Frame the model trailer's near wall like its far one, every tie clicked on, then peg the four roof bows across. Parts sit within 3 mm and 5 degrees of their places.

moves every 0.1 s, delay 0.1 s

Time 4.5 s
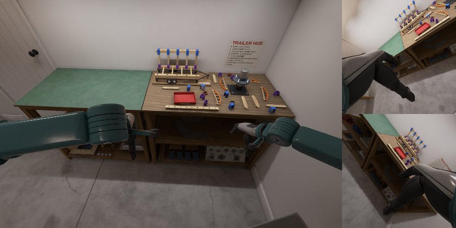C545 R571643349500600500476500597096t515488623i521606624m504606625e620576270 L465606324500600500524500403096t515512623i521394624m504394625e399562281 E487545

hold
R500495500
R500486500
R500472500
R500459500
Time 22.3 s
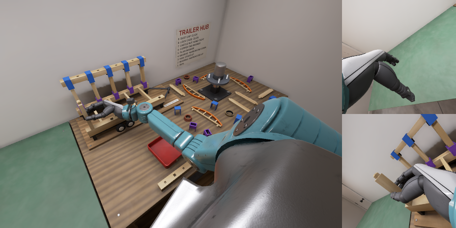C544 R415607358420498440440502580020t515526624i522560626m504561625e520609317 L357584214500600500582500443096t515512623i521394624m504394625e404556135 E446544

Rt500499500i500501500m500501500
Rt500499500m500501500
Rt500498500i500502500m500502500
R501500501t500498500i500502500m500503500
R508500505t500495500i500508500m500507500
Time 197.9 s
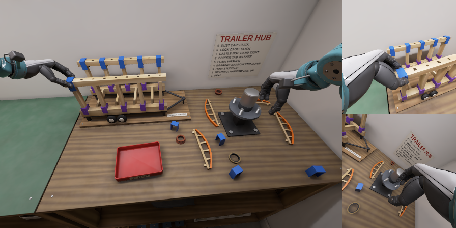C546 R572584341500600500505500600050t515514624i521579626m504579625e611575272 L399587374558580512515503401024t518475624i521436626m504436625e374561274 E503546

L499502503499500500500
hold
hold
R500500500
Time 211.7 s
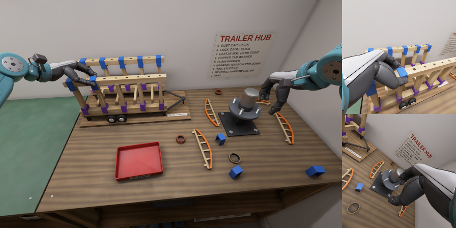C546 R572584341500600500505500600050t515514624i521579626m504579625e611575272 L420587376571569509508505400024t519473624i521433625m505434624e383575279 E503546

hold
hold
hold
hold
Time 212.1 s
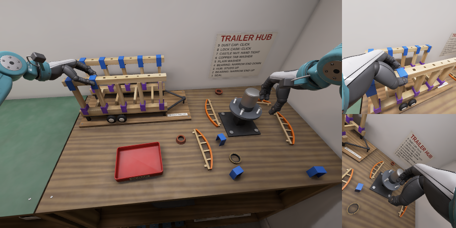C546 R572584341500600500505500600050t515514624i521579626m504579625e612575271 L420586376572569509508505400024t517473624i520433625m504434625e384574278 E503546

hold
hold
L500503500t504456478i499530488m500515494
Lt501480494i500513496m500507498
Lt500501500i499500500m501500500
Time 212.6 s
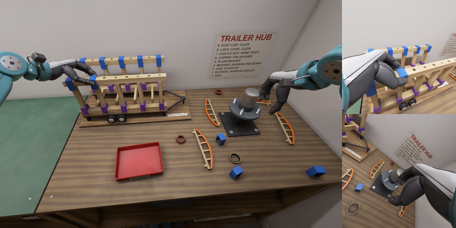C546 R572584341500600500505500600050t515514624i521579626m504579625e612575271 L420586376572569509508505400024t517473624i522433625m504434625e384574278 E503546

Li498499500m500499500
Lt499501500i499498500m500498500
L499501500t500501500i499498500m500498500
L493495499t499503500i500496500m500496500
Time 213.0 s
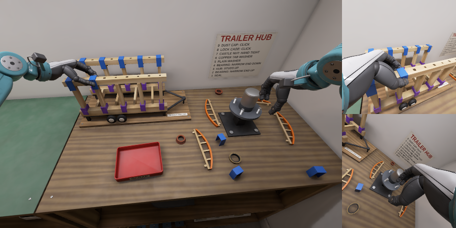C546 R572584341500600500505500600050t515514624i521579626m504579625e612575271 L420586376571569509508504400029t518476625i521431626m505432625e384574278 E503546

L487488499t498510500i500491500m500490500
L484484498t498511500i501490500m500489500
L485485498t498507500i500494500m500493500
L490491499i500498500
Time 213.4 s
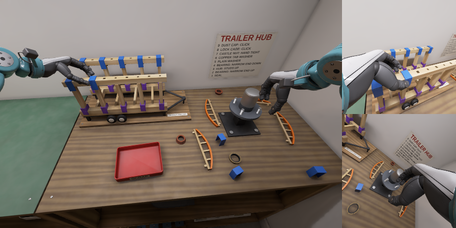C546 R572584341500600500505500600050t515514624i521579626m504579625e612575271 L416582375571570509508504400046t516484625i521423626m505423625e382572278 E503546

hold
hold
Lt500499500
L502500499t500502500i500498500m499497500
L508497497500502500500t500503500i500496500m499496500
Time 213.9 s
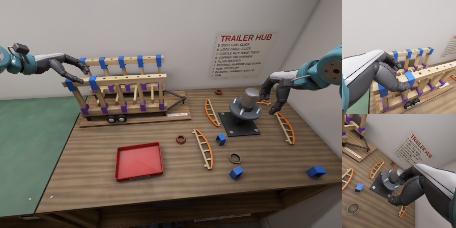C546 R572584341500600500505500600050t515514624i521579626m504579625e612575271 L414580375571570509508504400051t515486625i521421626m505421625e382571278 E503546

L516492493500504501500
L531484487500507501500t500502500m500498500
L543479481500511502500
L551476478500513502500
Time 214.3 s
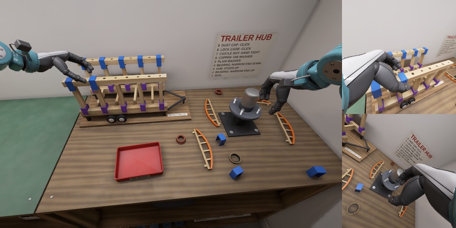C546 R572584341500600500505500600050t515514624i521579626m504579625e612575271 L421576372571570505503505400057t515489625i521417626m504417625e382571278 E503546

L554476477501513502500
L555480476501514502500
L556486475500514502500e512497514
L558493475500514502500e514499514
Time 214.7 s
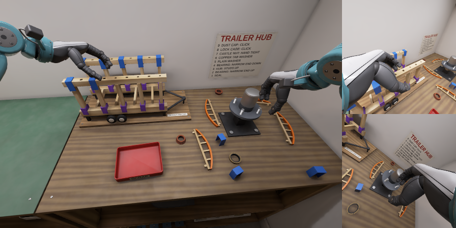C546 R572584341500600500505500600050t515514624i521579626m504579625e612575271 L443567362568573492483505402058t515489625i521417626m504417625e385570282 E503546

L559498474501515502500
L559500474501515502500
L559502475500514502500
L558508476500514502500
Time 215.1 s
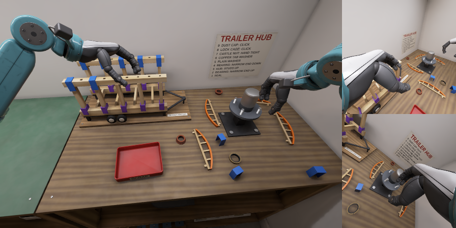C546 R572584341500600500505500600050t515514624i521579626m504579625e612575271 L468565350562575479463505407058t515489625i521417626m504417625e392570289 E503546

L556515475500514502500
L554522476501513502500
L553527477501513501500
L552531477501513501500
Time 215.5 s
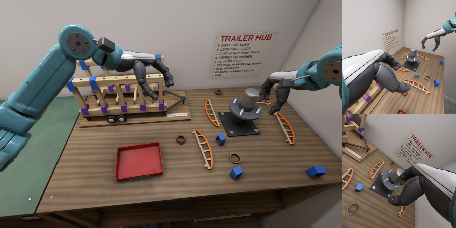C546 R572584341500600500505500600050t515514624i521579626m504579625e612575271 L495573338553578467443504418058t515489625i521417626m504417625e408575296 E503546

L552531477501512502500
L552531477501512502500
L551533478500512502500
L548537479500512502500
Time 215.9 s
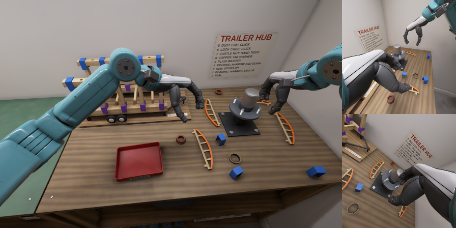C546 R572584341500600500505500600050t515514624i521579626m504579625e612575271 L514584330545579459430503429058t515489625i521417626m504417625e420580298 E503546

L545540480501511502500
L544543481501510501500
L543545481501509501500
L540545482501509501500
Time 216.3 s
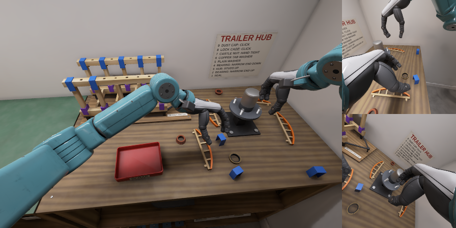C546 R572584341500600500505500600050t515514624i521579626m504579625e612575271 L536604320534581452418501443058t515489625i521417626m504417625e440586296 E503546

L537544483501509501500e533499496
L528541487501507501500e524493501
L517536493501504501500e516493502
L507526497e508497500
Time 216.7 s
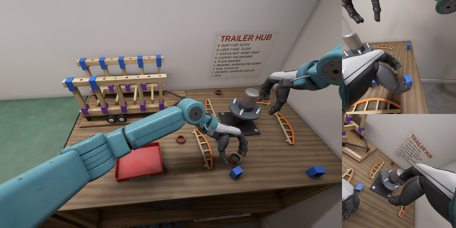C546 R572584341500600500505500600050t515514624i521579626m504579625e611575271 L550622313526582449411500454058t515489625i521417626m504417625e452585295 E503546

L502515500e503499500
hold
hold
L500500501
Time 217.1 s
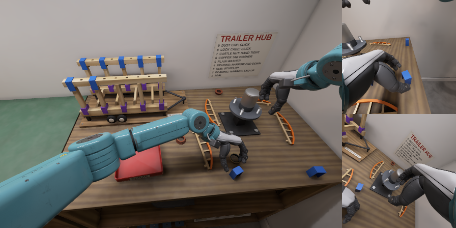C546 R572584341500600500505500600050t515514624i521579626m504579625e612575271 L551628313526582449411500454058t515489625i521417626m504417625e453585295 E503546

hold
hold
hold
L502503498t500495500i500505500m500505500
L504507497500501500500e504498500
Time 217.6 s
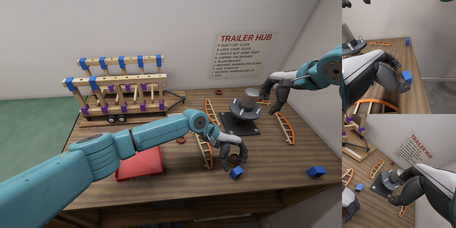C546 R572584341500600500505500600050t515514624i521579626m504579625e612575271 L551628313526582449411500454058t515489625i521417626m504417625e453585295 E503546

L505511494m500505500e505497501
L505513493t500496500i500505500m500505500e504497501
L505511493t500496500i500505500m500505500e504499500
L503508495t500496500i500506500m500505500e503499500
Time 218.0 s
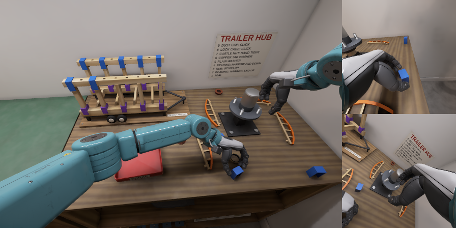C546 R572584341500600500505500600050t515514624i521579626m504579625e612575271 L554633310526582449411500455044t515483625i521424626m504424625e455584295 E503546

L501505498t500496500i500506500m500505500
Lt500495500i500506500m500505500
Lt500495500i500506500m500505500
Lt500495500i500506500m500505500
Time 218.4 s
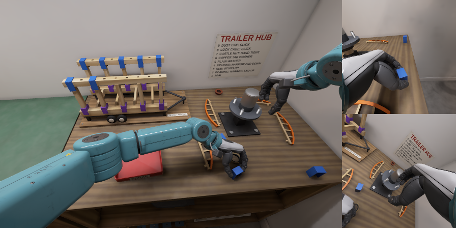C546 R572584341500600500505500600050t515514624i521579626m504579625e612575271 L554635310526582449411500455034t515479625i521431626m504430625e455584295 E503546

Lt500495500i500506500m500505500
Lt500500499i500501500m500505500
Lt500494499i500504499m500501500
Lt501486496i500508497m500502498
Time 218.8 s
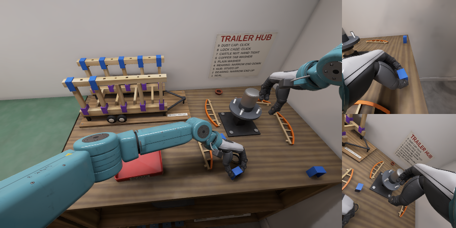C546 R572584341500600500505500600050t515514624i521579626m504579625e612575271 L554635310526582449411500455029t515478625i521434626m504434626e455584295 E503546

Lt501478495i500513496m500504498
Lt502478494m500506497
Li499514496
hold
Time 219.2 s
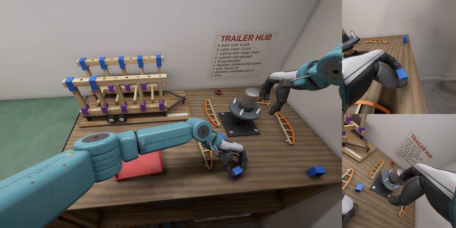C546 R572584341500600500505500600050t515514624i521579626m504579625e612575271 L554635310526582449411500455026t515475624i521435626m504433625e455584295 E503546

L500499500
L500493500e498494505
L499486500e495487510
L496474502500499500500e489482514
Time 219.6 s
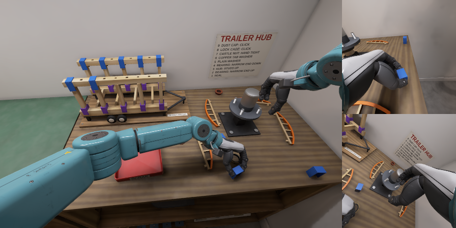C546 R572584341500600500505500600050t515514624i521579626m504579625e612575271 L554633310526582449411500455026t515475624i521435626m504434625e455583296 E503546

L491464505500497500500e482482514
L478461513500494500500e469484514
L466461520500490500500
L457462526499487500500
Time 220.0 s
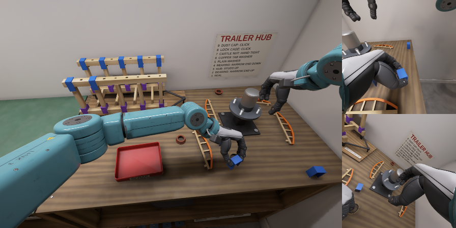C546 R572584341500600500505500600050t515514624i521579626m504579625e611575271 L547618314529582451414500449026t515475624i521435626m504434625e446576302 E503546

L453463528499486500500
L452466529500486500500
L451467529500485500500
L450468530500485500500e455480495
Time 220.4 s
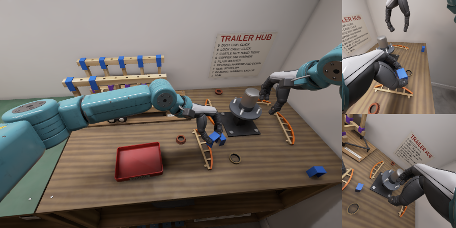C546 R572584341500600500505500600050t515514624i521579626m504579625e612575271 L528603326539582458427500432026t515475624i521435626m504434625e425568305 E503546

L449470530500485500500e457480492
L449471530500485500500e461481490
L449472530499485500500e464483488
L449473530499484500500e467484487
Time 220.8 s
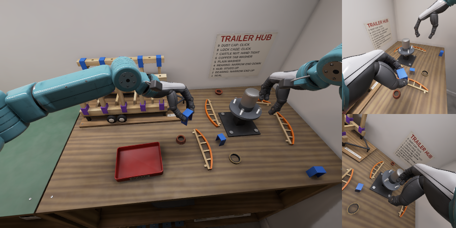C546 R572584341500600500505500600050t515514624i521579626m504579625e612575271 L506590339548582469444501417026t515475624i521435626m504434625e407560301 E503546

L448475531500484500500e470485486
L447477532500484500500
L447478532500484500500
L447480531500483500500
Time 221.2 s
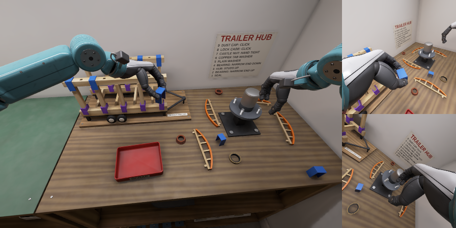C546 R572584341500600500505500600050t515514624i521579626m504579625e612575271 L481578354555582482468500405026t515475624i521435626m504434625e391552293 E503546

L446481532500483500500
L446483532500483501500
L446485532500483501500e489489491
L448489531501484500500e491489493
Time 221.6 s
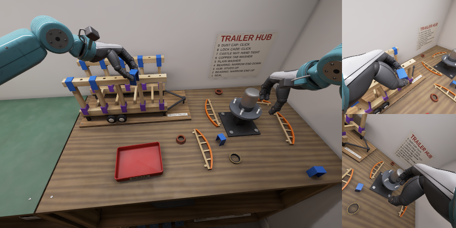C546 R572584341500600500505500600050t515514624i521579626m504579625e612575271 L461571366557582494490500400026t515475624i521435626m504434625e386550290 E503546

L453493528501486500500e494494495
L466502520500489500500
L480510512500493500500
L492512506
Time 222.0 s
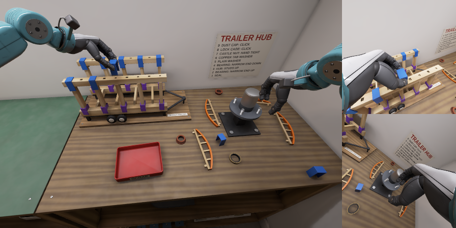C546 R572584341500600500505500600050t515514624i521579626m504579625e612575271 L443571377558581506509500400026t515475624i521435626m504434625e383548287 E503546

L498510502
hold
L500502499
hold
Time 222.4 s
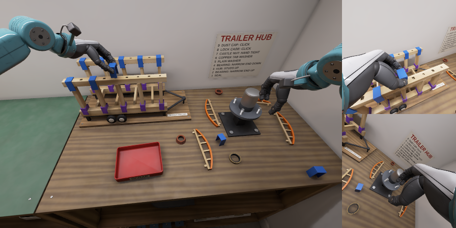C546 R572584341500600500505500600050t515514624i521579626m504579625e612575271 L442573378558582506510501400026t515475624i521435626m504434625e383549287 E503546

hold
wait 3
L500501500500499500500
L500502500500497499500
L500504500500496499500
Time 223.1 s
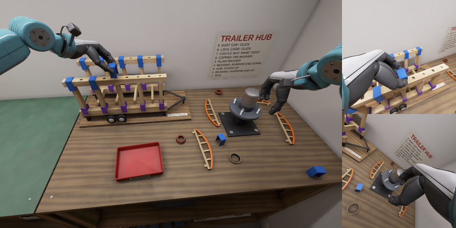C546 R572584341500600500505500600050t515514624i521579626m504579625e612575271 L442573377558581507511501401026t515475624i521435626m504434625e383549286 E503546

L499505500
L500505500
L500505500
L500505500
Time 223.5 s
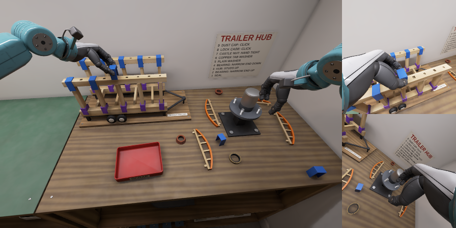C546 R572584341500600500505500600050t515514624i521579626m504579625e612575271 L442575377558581509514501401026t515475624i521435626m504434625e382549286 E503546

L500505500
L500504500
hold
hold
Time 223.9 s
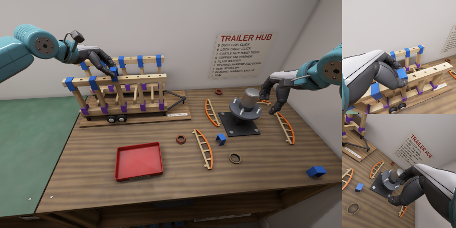C546 R572584341500600500505500600050t515514624i521579626m504579625e612575271 L442577377558581509514501401026t515475624i521435626m504434625e382550286 E503546

hold
L500501500t503467488i499523491m501510496
L500504500t506453476i499533484m501516494
L500506500t507450473i499535482m501517493
L500506500i500536482m501518493
L500505500m501518492
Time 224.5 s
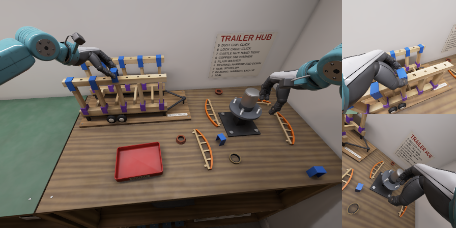C546 R572584341500600500505500600050t515514624i521579626m504579625e612575271 L442579377558581509514501401025t515474624i521435626m504434625e382551285 E503546

L500506500
L500506500
L500506500
L500506500
